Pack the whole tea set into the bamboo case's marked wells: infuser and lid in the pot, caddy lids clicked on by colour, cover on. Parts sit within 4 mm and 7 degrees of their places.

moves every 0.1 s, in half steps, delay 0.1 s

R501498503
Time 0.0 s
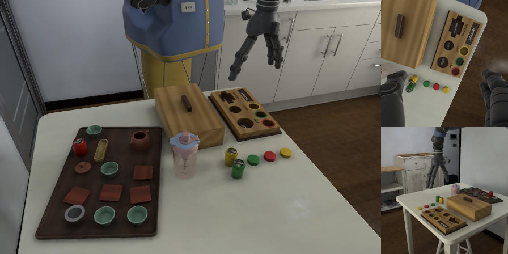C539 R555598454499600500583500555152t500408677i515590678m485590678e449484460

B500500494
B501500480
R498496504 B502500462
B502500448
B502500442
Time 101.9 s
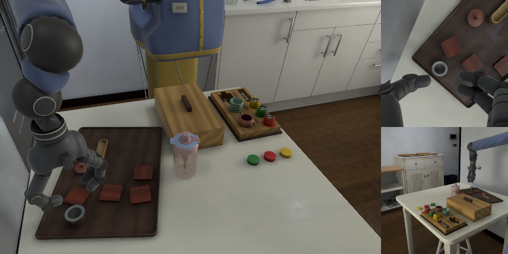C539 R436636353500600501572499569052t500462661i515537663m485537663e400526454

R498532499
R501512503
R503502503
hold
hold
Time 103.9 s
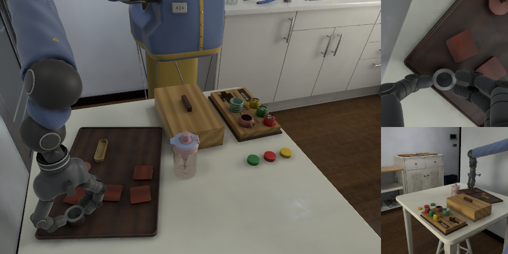C539 R436649352500600500572500569037t500467659i515529661m485527660e398534452

Rt500501499i500499499m500500499
Rt500503499i500496499m500500499
Rt500504499m500499499
hold
R500488504
R500472504
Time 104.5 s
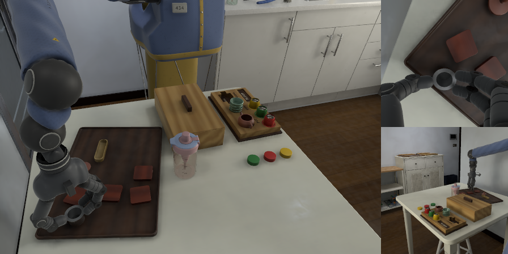C539 R436649352500600500572500569036t500468659i515528660m485525660e398534453

R508446507t500503499i500497499m500498499
R517422516m500497499
R532408528
R548410541t500503499e505454515
R563420552e507456514
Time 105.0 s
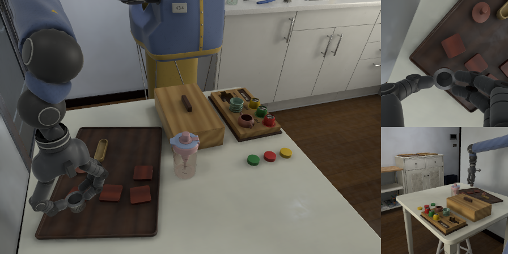C539 R440633356500600500572500569034t500469659i515527660m485525660e396523456

R573432560e508462512
R579444565
R582452568
R584460571
R585464571e520466508
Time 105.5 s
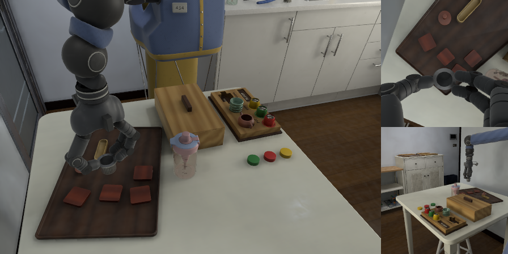C539 R462616374500600499572501569034t500469659i515527660m485525660e396514460

R587470572e530456510
R591472574e530466506
R588478575e526482500
R587480572e525490497
R587484572e530492495
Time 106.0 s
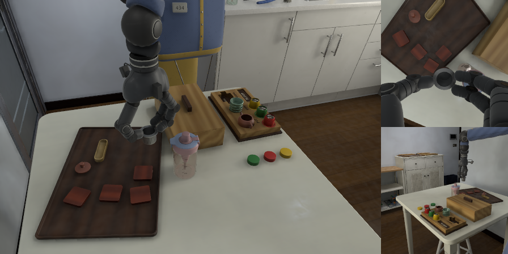C539 R485610393499600499572501569034t500469659i515527660m485525660e403505462

R589486573e533494494
R590490576e543478500
R590494576e550468503
R591496574501500498500e552476500
R589498573e548492494
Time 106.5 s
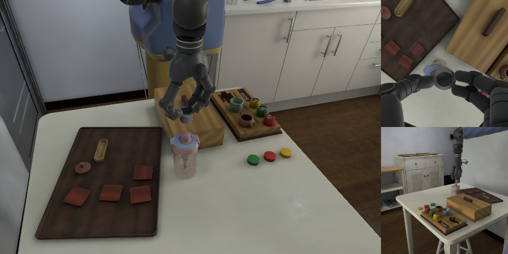C539 R509609412499600499572501569034t500469659i515527660m485525660e415497463

R586504574e549502490
R588506575e555504488
R589510573e557508487
R589514573e562510486
R585522571e564514485
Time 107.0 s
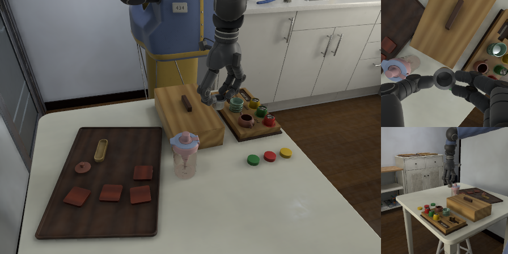C539 R530611429500600499572501569034t500469659i515527660m485525660e431497461

R584526571e566516486
R581538567e567524484
R576552563e568534482
R561562553e558540480
R540568536e541544480
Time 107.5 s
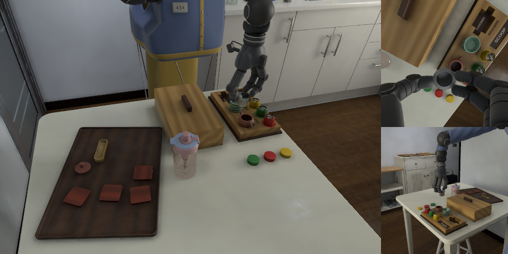C539 R551622447500600499572501569034t500469659i515527660m485525660e450503457

R518558518e523540481
R506542507e509532484
R503522503e502520490
R501508503
hold
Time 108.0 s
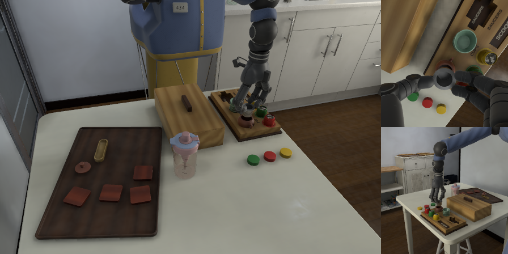C539 R555634450500600500572500569034t500469659i515527660m485525660e453509454

hold
R502502501
R504506502
R504510502
R501510503
